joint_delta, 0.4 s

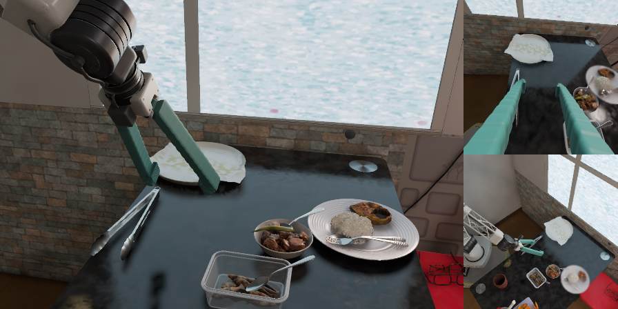R joints 21 5 122 47 42 -92, 759 -56 901, 46 35 -82, 62 -79 1, 112. Torso joints 192. Camera 391 -792 1324, 52 75 -41, 83 -56 1

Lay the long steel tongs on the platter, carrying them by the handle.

R477461570489493477500
